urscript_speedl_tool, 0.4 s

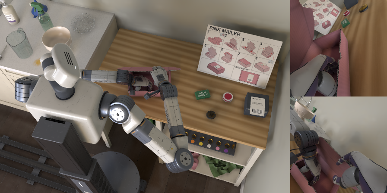R -39 1369 949, -11 90 42, -28 -44 85, 44, tips 15 34 125, 22 83 128, 4 103 130, -15 103 124, -28 102 104. L -115 1578 1013, 1 100 1, -92 1 -38, 47, tips 15 -15 124, 21 -78 125, 4 -76 123, -12 -81 121, -27 -83 109. Base. Camera 2399, -6 85 52, 100 7 0

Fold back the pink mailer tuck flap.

speedl(in_tool([0.016, -0.018, -0.060, 0.00, 0.00, 0.00]), a=5) # right
rq_move(153) # right
set_thumb([0.000, 0.000, 0.000]) # right
set_index([0.000, 0.000, 0.000]) # right
set_middle([-0.003, 0.000, 0.000]) # right
set_ring([0.000, 0.000, 0.000]) # right
set_little([0.000, 0.000, 0.000]) # right
speedl(in_tool([0.000, 0.000, 0.000, 0.00, 0.00, 0.00]), a=5) # left
rq_move(113) # left
set_thumb([0.000, 0.004, 0.000]) # left
set_index([0.000, 0.000, 0.000]) # left
set_middle([0.000, -0.007, 0.000]) # left
set_ring([0.000, 0.000, 0.000]) # left
set_little([0.000, 0.000, 0.000]) # left
set_base([0.000, 0.000, 0.000])
